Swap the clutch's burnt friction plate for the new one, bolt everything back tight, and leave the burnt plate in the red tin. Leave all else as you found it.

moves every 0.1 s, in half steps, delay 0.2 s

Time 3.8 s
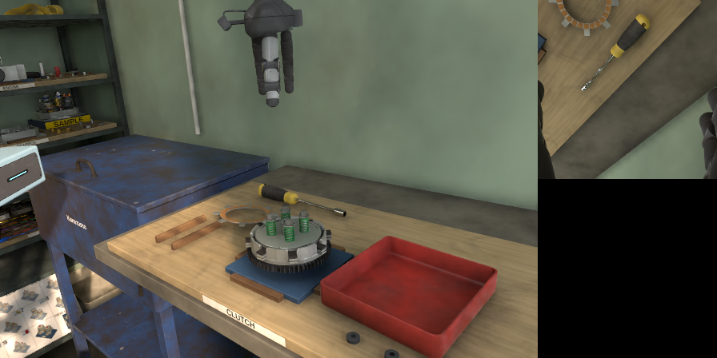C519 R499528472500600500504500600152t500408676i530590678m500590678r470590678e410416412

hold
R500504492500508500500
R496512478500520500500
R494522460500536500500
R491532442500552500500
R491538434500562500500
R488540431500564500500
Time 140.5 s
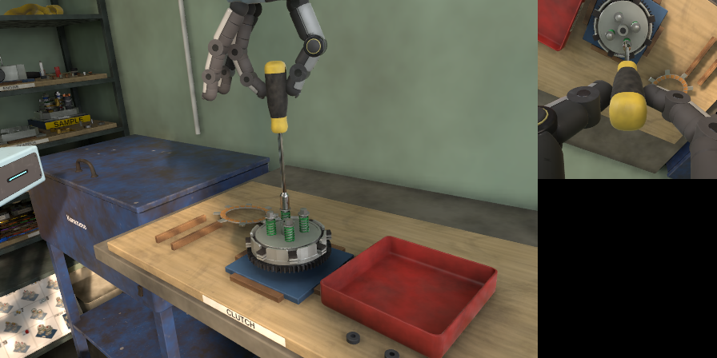C519 R501517407500600500403500525026t500475676i530594677m500524678r470597676e394409385

Rt500499500m500501500
R500500500500500500500t500495500i500502499m500505500r500502499
Rt500492500i500515492m500507500r500514492
Ri500520489r500520487
Rt500497500i500522486m500502500r500519487
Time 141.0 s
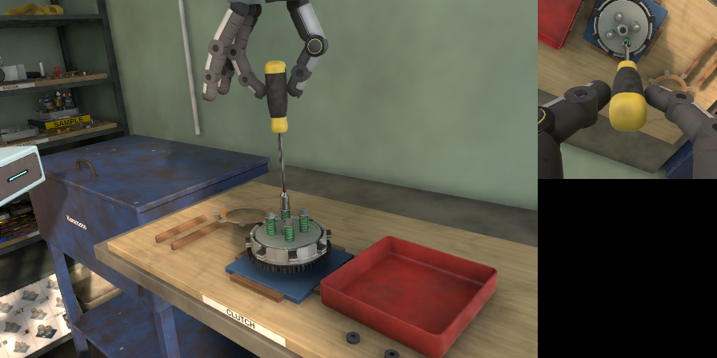C519 R501518407500600500403500526035t500470676i530598675m500529678r470601674e395409385

Ri500516489r500513490
Ri500511491r500509493
Ri500506495r500506495
Ri500502498
Ri500505496
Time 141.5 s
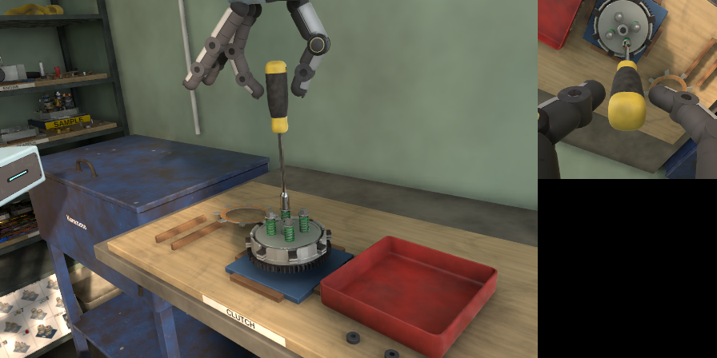C519 R501518407500600500403500526041t500467676i530621660m500531678r470623658e395409385

Rr500501499
Ri500503497
R500500500500520500500
R500500500500556500500
R500500500500584500500
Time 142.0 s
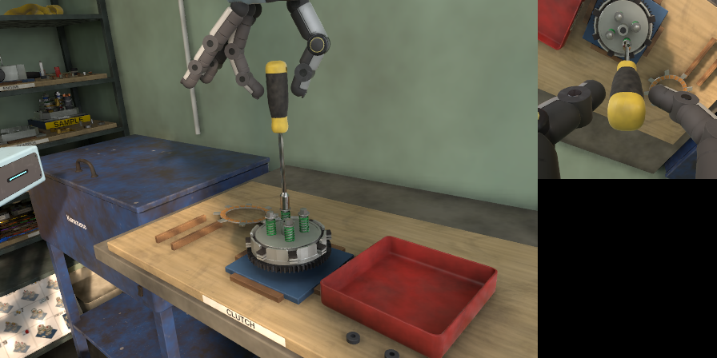C519 R501518407500600500405500530041t500467676i530625657m500531678r470625657e394409385

R501500502500592500500
R500500500500590500500
R500498500500588500500
R500498500500588500500
R501498502500590500500
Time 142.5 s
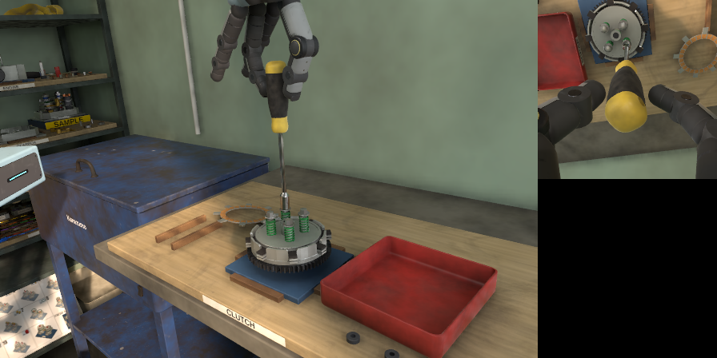C519 R501518407500600500454500589041t500467676i530625657m500531678r470625657e394408391

R502500499500590500500
R502500499500590500500
R500500500500588500500
R500500500500588500500
R500500500500588500500
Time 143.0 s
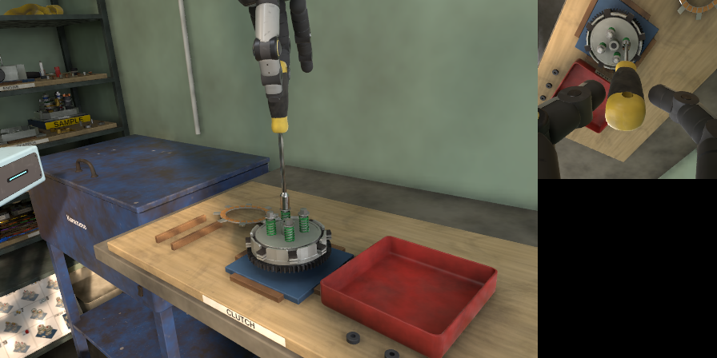C519 R501518408500600500533500594041t500467676i530625657m500531678r470625657e394407396

R499500498500590500500
R500498500500590500500
R500498500500590500500
R500500500500588500500
R499500498500588500500
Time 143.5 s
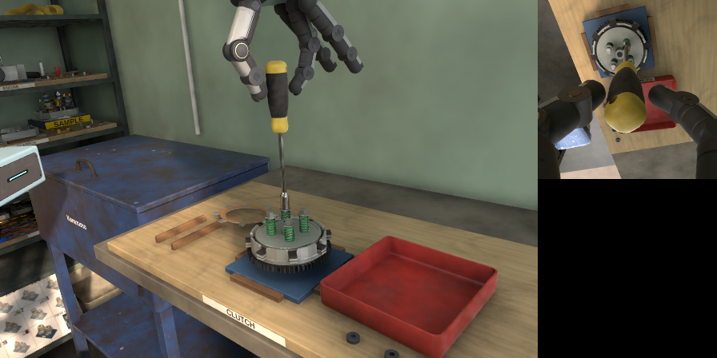C519 R501517407500600500591500541041t500467676i530625657m500531678r470625657e394407401

R500500500500588500500
R500498500500590500500
R500500500500590500500
R499500498500588500500
R499500498500588500500
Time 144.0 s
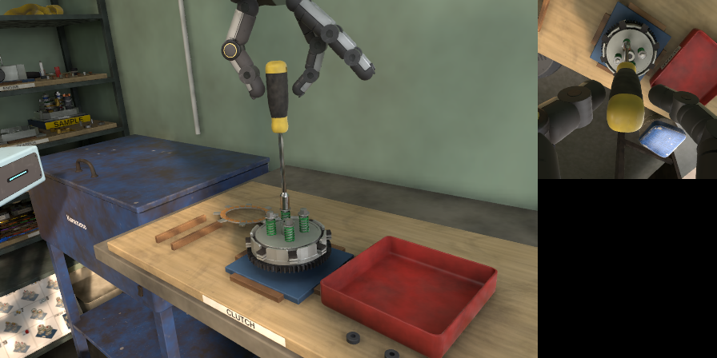C519 R502518407500600500593500462041t500467676i530625657m500531678r470625657e394407405

R499500498500590500500
R500500500500590500500
R498500501498588501500
R500500500498588501500t500502500m500498500
R500500500499590498500t500505500m500495500
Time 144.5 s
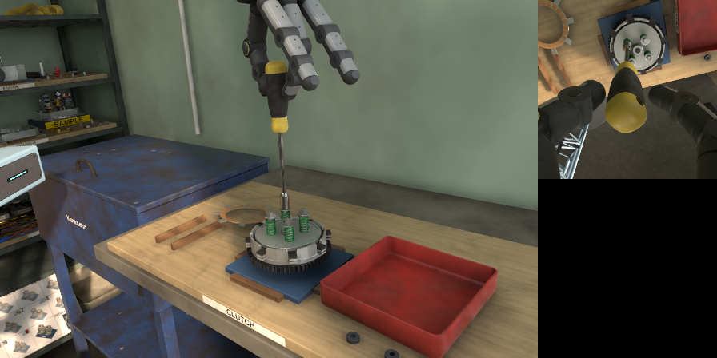C519 R501518407500600500537500407041t500467676i530625657m500531678r470625657e394407410

R500498500499588498500m500492500
R498498501500560500500t500505500m500496500
Rt500505500m500496500
R499502498500504500500t500501500m500499500
R499500498t500505498i500496503m500490497r500497503
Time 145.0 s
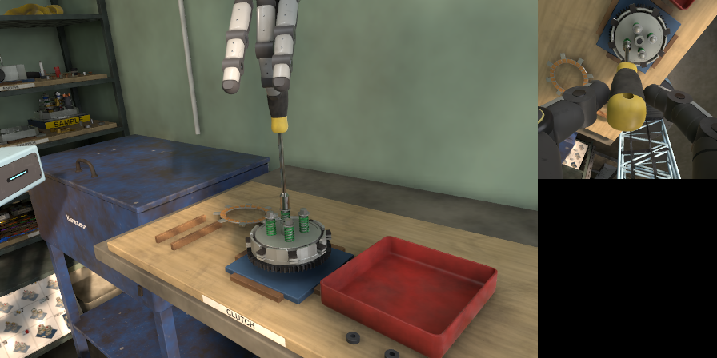C519 R501517407500600500478500402030t500472676i530625657m500525678r470625657e394407413

R500500500500496500500t500510496i500493506m500482493r500493506
R500500500500470500500t500514495i500493506m500478492r500493506
R500500500500436500500i500492506r500492506
R500500500500416500500i500492506r500492506
R500500500500412500500i500492506r500492506
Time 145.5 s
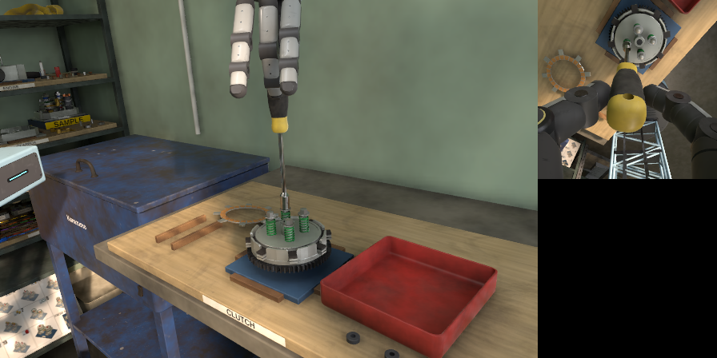C519 R501518407500600500499500400026t500473675i530617663m500523677r470618663e393407412

R500500500500410500500i500492505r500492505
R500500500500410500500i500492505r500492505
R500500500500410500500i500492505r500492505
R500500500500412500500i500492505r500492505
R500500500500412500500i500492504
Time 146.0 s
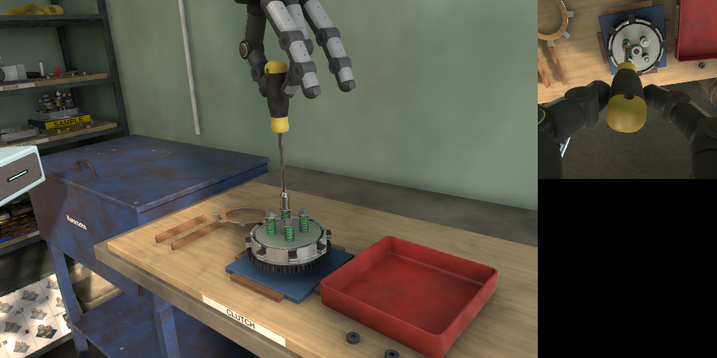C519 R501518407500600500572500431026t500473675i530605671m500523677r470605671e393407408

R500500500500410500500
R501500502500410500500
R500500500500412500500i500497501
R500500500500412500500
R500500500500410500500
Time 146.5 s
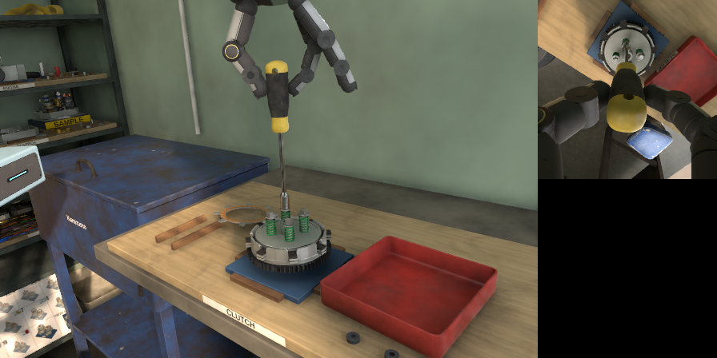C519 R502518407501600500600499504026t500473675i530596675m500523677r470600675e393407404

R500500500500410500500e503502476
R500500500500412500500
R500500500500412500500
R498500501500412500500
R499500502500410500500
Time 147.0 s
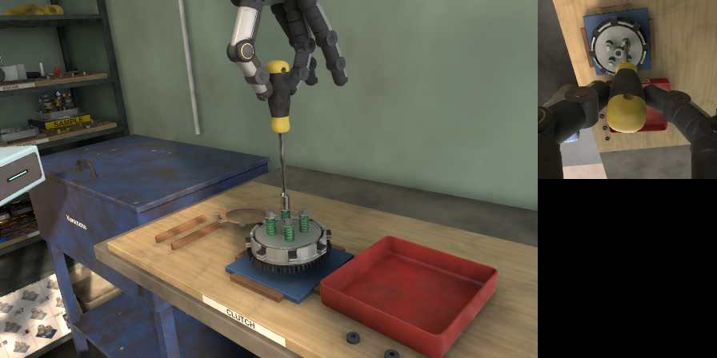C519 R501517407500600500566499575026t500473675i530595676m500523677r470600675e394407398

R500500500500410500500
R500500500500410500500
R500500500500412500500
R498500501500412500500
R499500498500414500500
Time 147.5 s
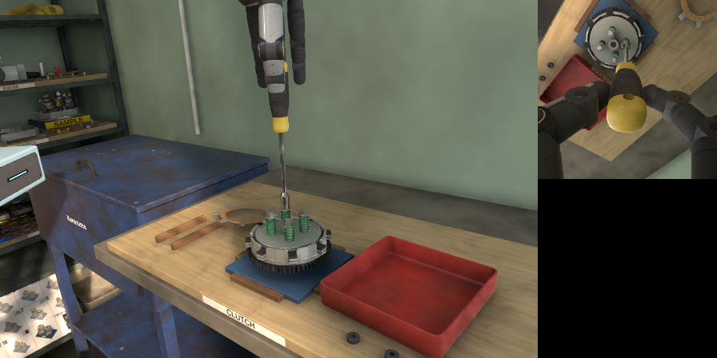C519 R501517408500600500491500600026t500473675i530595676m500523677r470600675e394408394

R499500498500440500500
R500500500500474500500
hold
hold
R500494500
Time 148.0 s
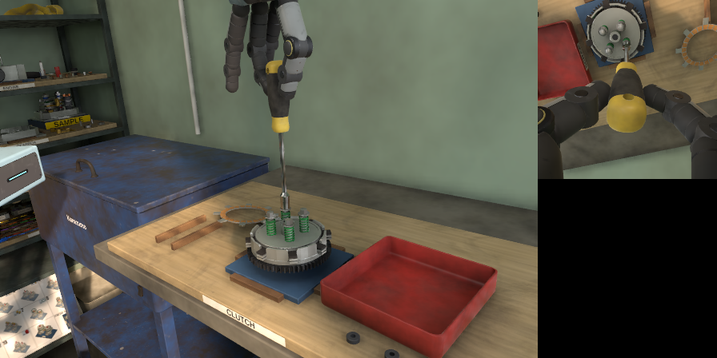C519 R501517408500600500450500587026t500473675i530595676m500523677r470600675e394408391

R500488500
R500478500
R499470498500502500500
R499464498500516500500
R499466498500536500500
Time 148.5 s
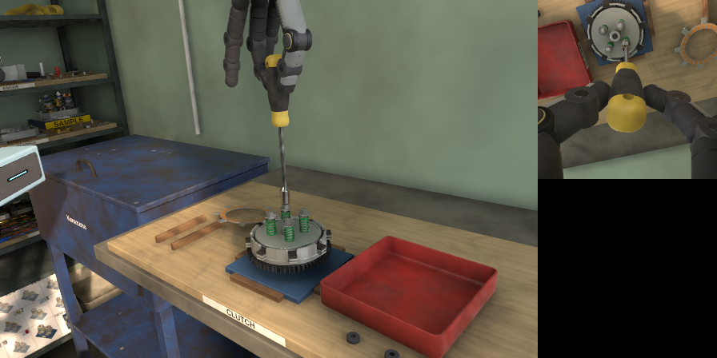C519 R501514408500600500451500587026t500473675i530595676m500523677r470600675e393407392

R501480496500558500500
R502494493500574500500
R500500492500582500500
R500502492500584500500
R500502492500584500500
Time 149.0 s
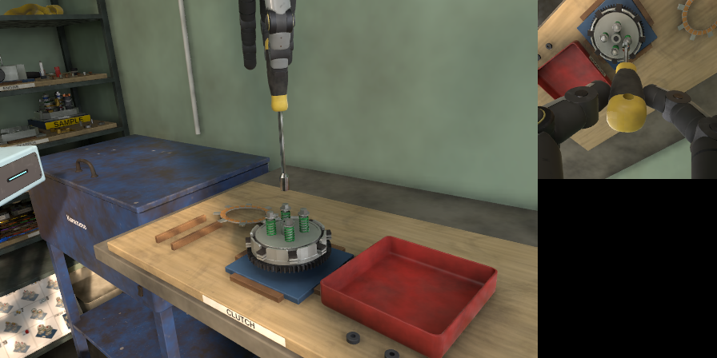C519 R501509406500600500502500600026t500473675i530595676m500523677r470600675e391406395

R502502491500584500500
R500502494500584500500
R498502494500584500500
R500502492500584500500
R500502492500584500500
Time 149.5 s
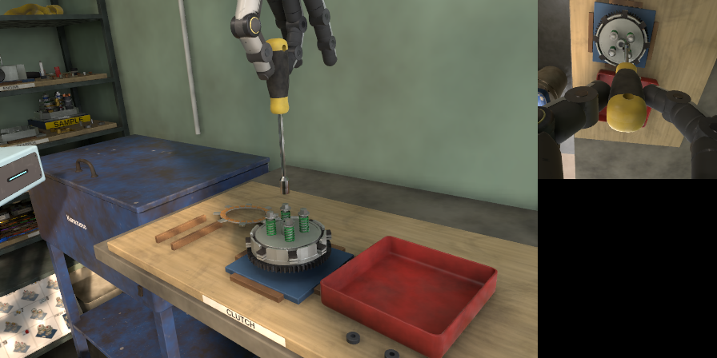C519 R501510404500600500571500571026t500473675i530595676m500523677r470600675e391406398

R500502492500584500500
R500502494500584500500
R500502494500584500500
R500502492500584500500
R500502492500582500500
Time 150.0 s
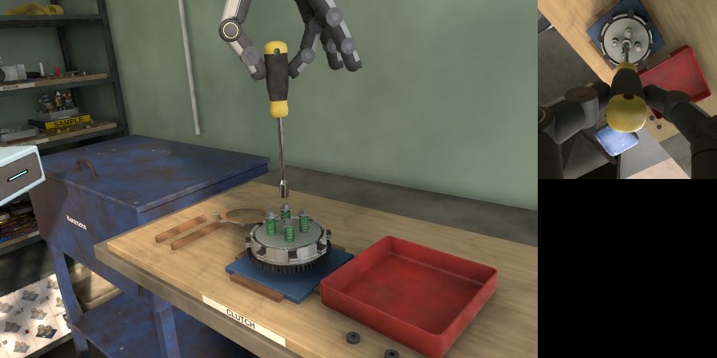C519 R502511402500600500600500502026t500473675i530595676m500523677r470600675e391406402

R500502492500584500500
R500502494500584500500
R500502492500584500500
R500502492500584500500
R500502494500584500500
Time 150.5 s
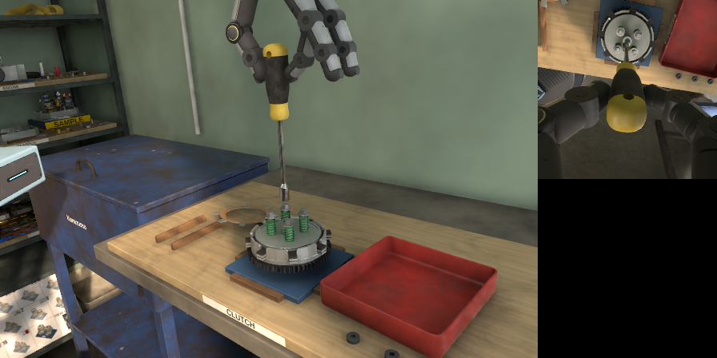C519 R502512400500600500574500433026t500473675i530595676m500523677r470600675e392406405

R500502494500584500500
R500502494500584500500
R502502491500584500500
R500502492498584501500
R500502492498584501500
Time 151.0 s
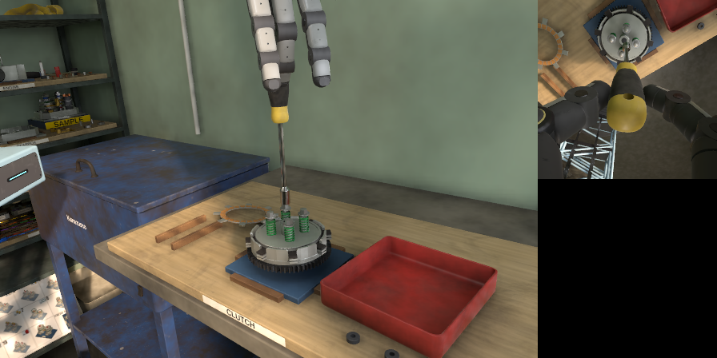C519 R502512398500600500507500400026t500473675i530595676m500523677r470600675e393406408

R500502494500584500500
R500502494499584498500e502502506
R502502491499584498500
R500500492500584500500
R500500494500584500500
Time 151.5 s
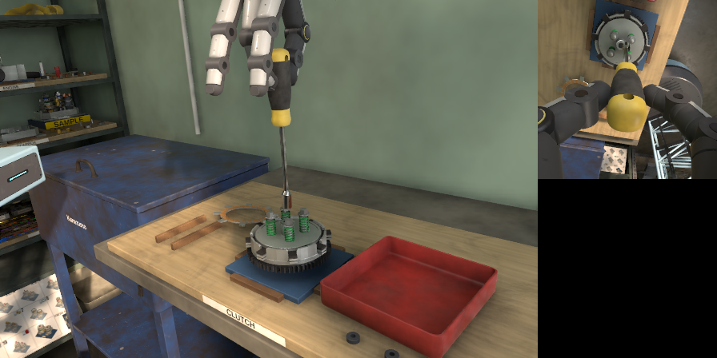C519 R502513396500600500436500423026t500473675i530595676m500523677r470600675e393407410

R500502494500582500500
R500502492500578500500
R500502492500566500500
R501500496500548500500
R499500498500526500500
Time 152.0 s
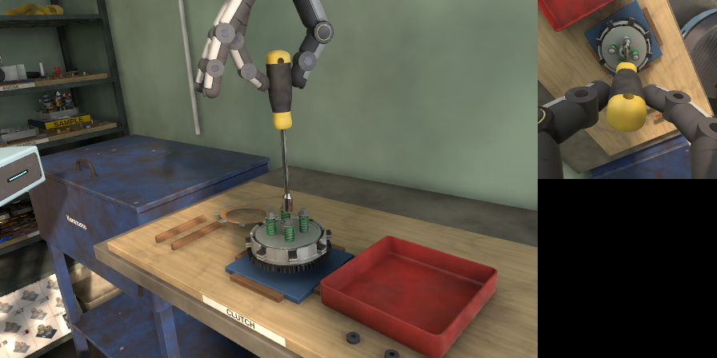C519 R502514395500600500401500483026t500473675i530595676m500523677r470600675e394407414

hold
hold
hold
hold
R498506501
R496514499500502500500
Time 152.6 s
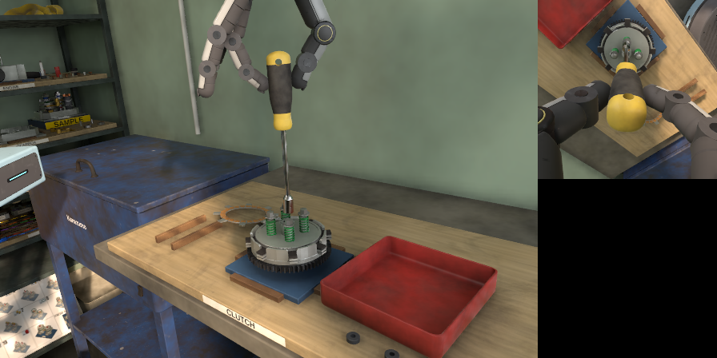C519 R502514394500600500400500495026t500473675i530595676m500523677r470600675e394408414

R498516499
R499512498500494500500
R499508498500464500500
R499506498500434500500
R499504498500416500500
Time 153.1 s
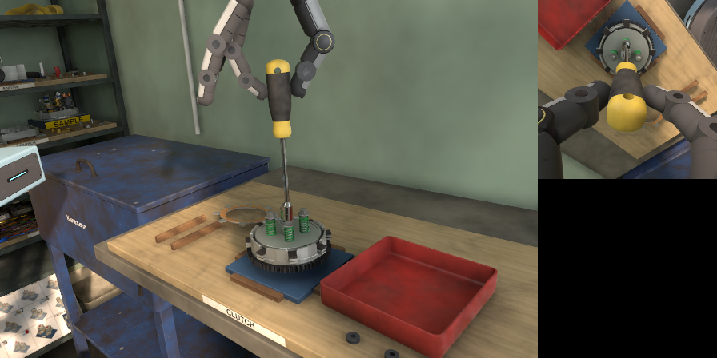C519 R502517394500600500400500491026t500473675i530595676m500523677r470600675e395408414

R502504499500412500500
R502500499500414500500
R502500499500414500500
R502500499500414500500
R502502499500422500500
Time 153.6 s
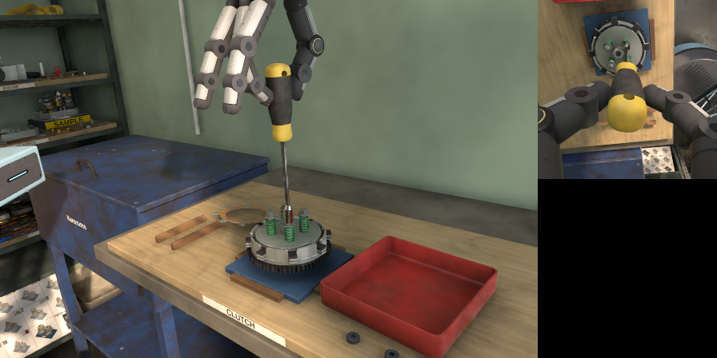C519 R502518394500600500433500426026t500473675i530595676m500523677r470600675e395408410

R499504498500464500500
R500504500500510500500
R501506502500522500500
hold
hold
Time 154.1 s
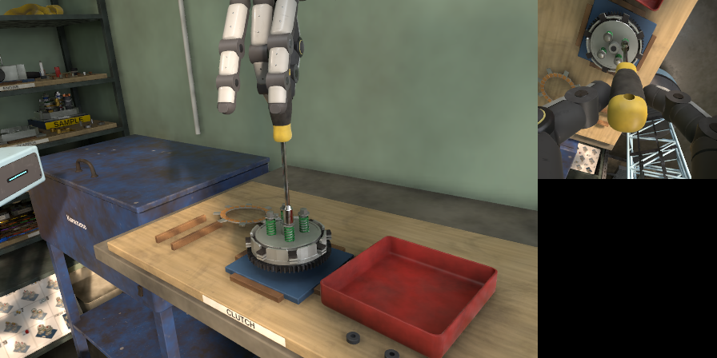C519 R502518394500600500461500408026t500474675i530595676m500523677r470600675e395408409

hold
hold
R500500500500464500500
R500500500500426500500
R500500500500410500500
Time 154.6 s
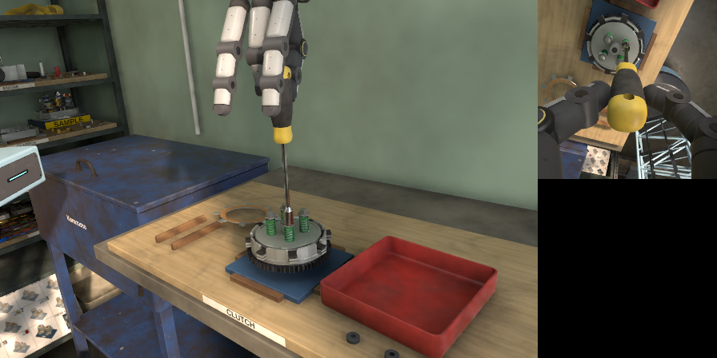C519 R502519394500600500467500406026t500474675i530595676m500523677r470600675e395408408

R500500500500410500500
R501500502500410500500
R501500502500410500500
R501500502500408500500
R500500500501408502500
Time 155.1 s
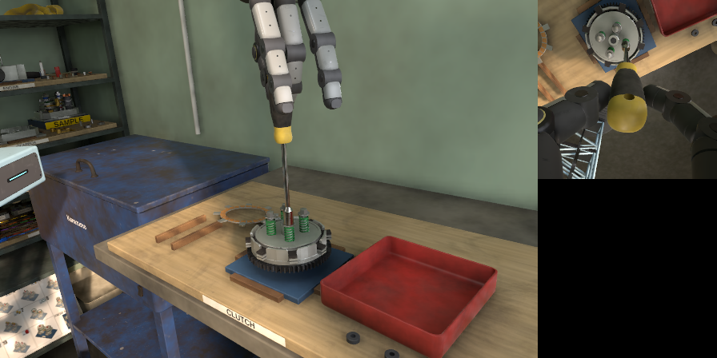C519 R502518394500600499546499411026t500474675i530595676m500523677r470600675e395407404

R500500500501410502500
R501500502500412500500
R500500500500412500500
R500500500500412500500
R500500500501412502500
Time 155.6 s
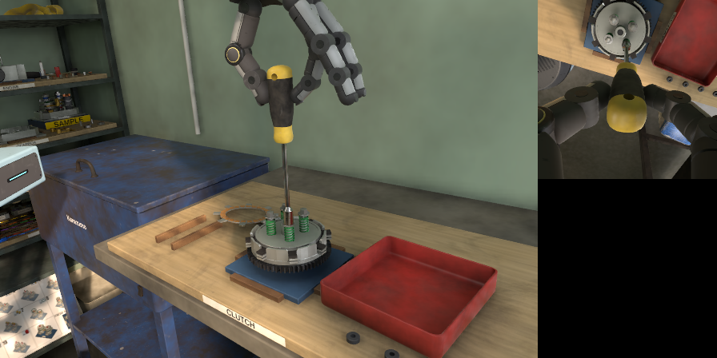C519 R502518394500600500596499472026t500474675i530595676m500523677r470600675e394407400

R500500500501412502500
R500500500500412500500e501502475
R500500500500412500500
R498500501500412500500
R501500502500410500500
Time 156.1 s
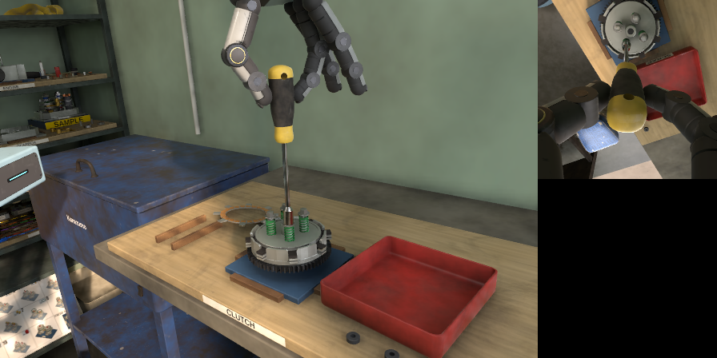C519 R502518394500600500587500550026t500474675i530595676m500523677r470600675e394408394

R500500500500408500500
R499500498501408502500
R500500500501408502500
R501500502500408500500
R498500501500408500500
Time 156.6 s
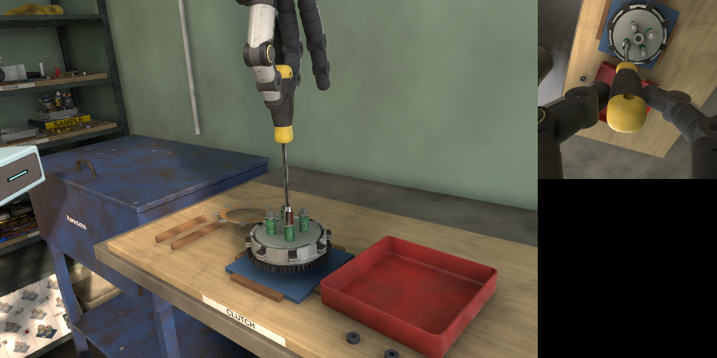C519 R502518395500600500522500597026t500474675i530595676m500523677r470600675e394408389

R498500499500410500500
R500500500500410500500
R500500500500408500500
R498500501500408500500
R499502498500408500500
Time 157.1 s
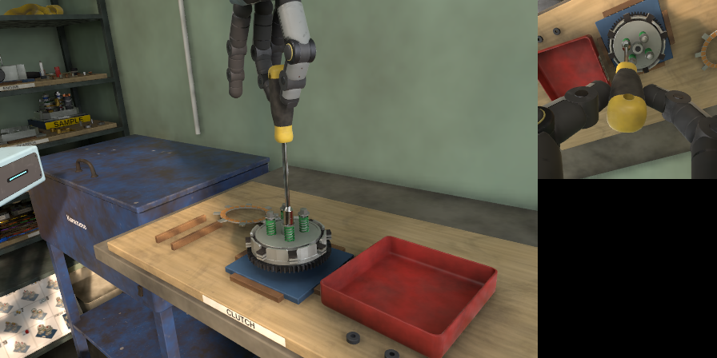C519 R502518395500600500443500582026t500474675i530595676m500523677r470600675e394409384

R499502498500408500500t500512496m500481493
R500502500500434500500t500505499m500491498
R500502500500470500500t500499500m500500501
Rm500501500
Rt500499500
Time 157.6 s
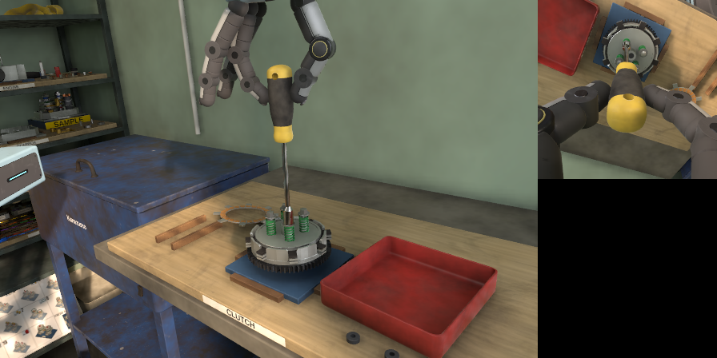C519 R502518394500600500405500532028t500473675i530595676m500524678r470600675e394411379

Rm500501500
Rt500498500m500502500
Rt500496500m500504500
R500500500t500495500
Rt500497500i500510495m500503500r500508495
Ri500519489m500502500r500514491
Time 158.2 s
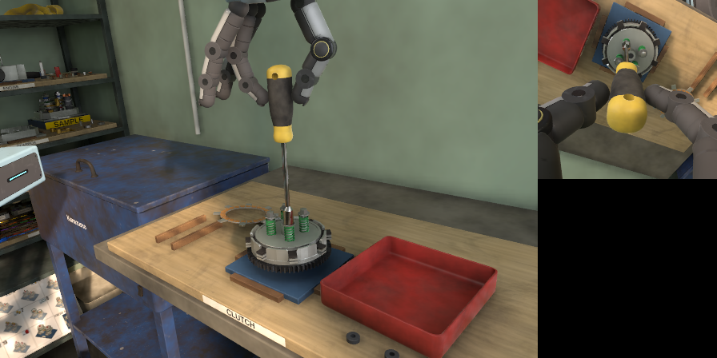C519 R502519394499600500406500533035t500469675i530595676m500527678r470600675e394411379

Ri500520488m500502500r500515490
Ri500518488r500515489
Ri500511492r500512491
Ri500508494r500509493
Ri500505496r500505496
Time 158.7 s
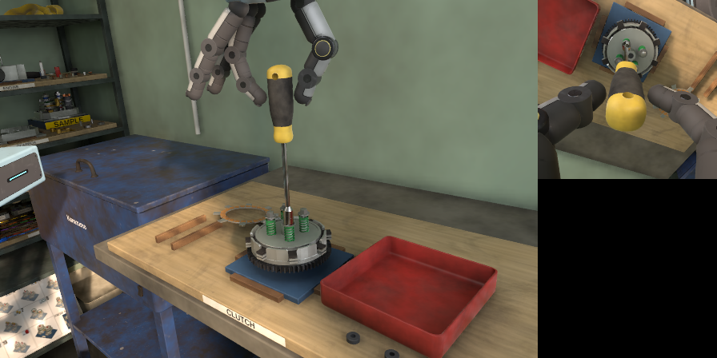C519 R502518394500600500406500533040t500467676i530618662m500530678r470617663e394411379

hold
Rr500501499
hold
R500500500500526500500
R500500500500562500500
R501498502500584500500
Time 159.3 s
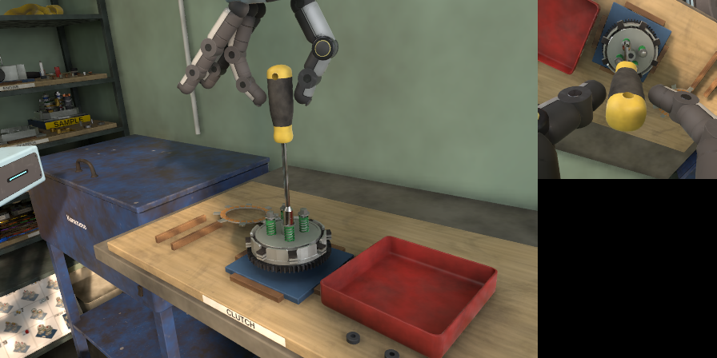C519 R502518394499600500408500539040t500467676i530625657m500531678r470623658e394410380

R501498502500590500500
R500498500500590500500
R501500498500590500500r500502498
R500500500500590500500
R500500500500590500500
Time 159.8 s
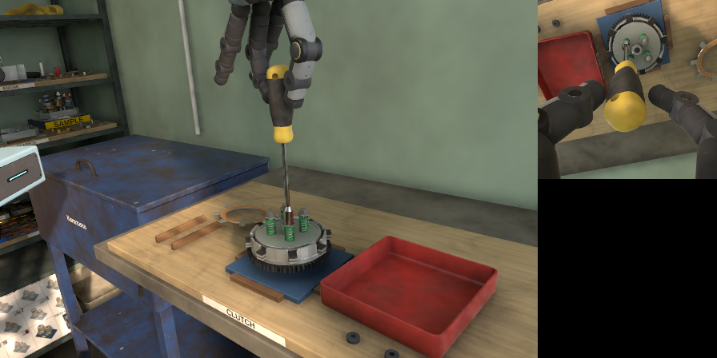C519 R502518395500600501463499593040t500467676i530625657m500531678r470623658e394409386

R500500500500590500500
R502498499498590501500
R502498499500590500500
R500500500500590500500
R498500499500590500500
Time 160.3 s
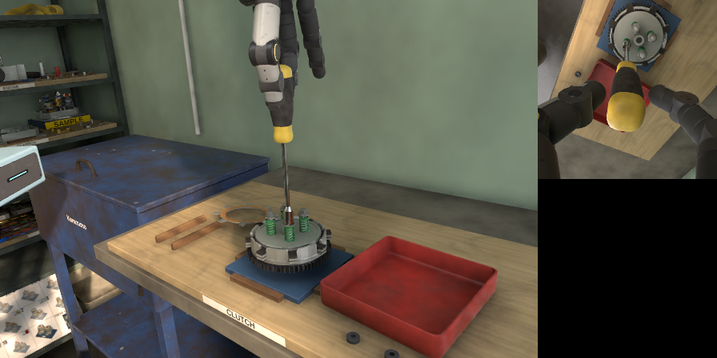C519 R503518395500600500543500590040t500467676i530625657m500531678r470623659e394408391

R500500500500590500500
R502500499500590500500
R500500500500590500500
R500500500500590500500
R500500500500590500500
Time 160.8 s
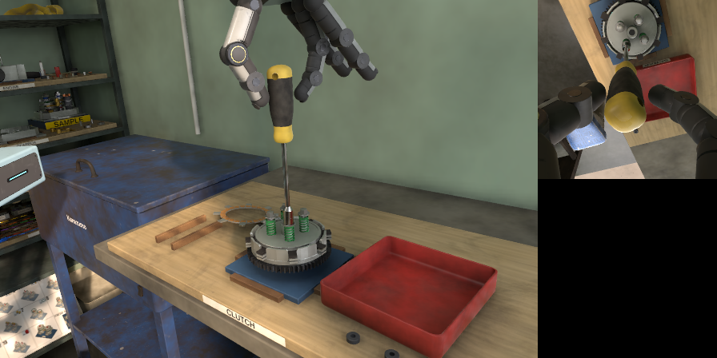C519 R503518394500600501595500531040t500467676i530625657m500531678r470623659e395408396

R500500500500590500500
R499500498498590501500
R499498498500590500500e499498511
R500498500499590498500
R499500498500590500500
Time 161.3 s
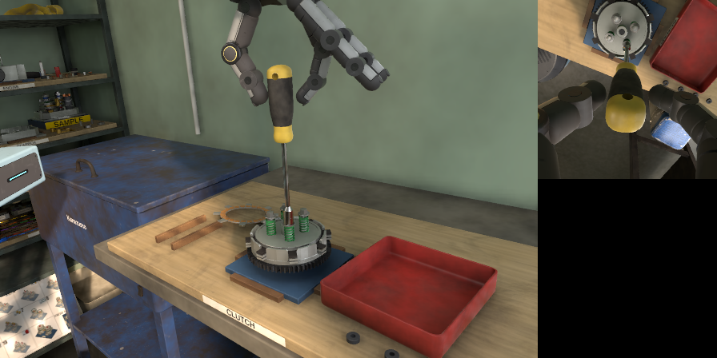C519 R503518394500600500587500451040t500467676i530625657m500531678r470623659e395408401

R498500501500590500500
R500500500500590500500
R498500501500590500500
R500500500500590500500
R500500500500590500500
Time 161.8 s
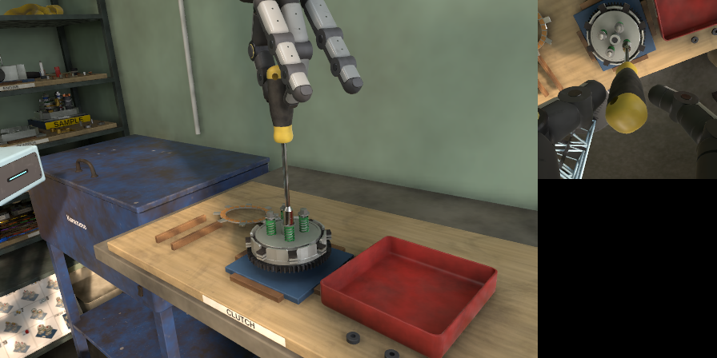C519 R502518394500600500524500403040t500467676i530625657m500531678r470623659e395407405

R499500498500590500500
R498500501500590500500
R498500501500590500500
R500500500498590501500
R500500500498590501500
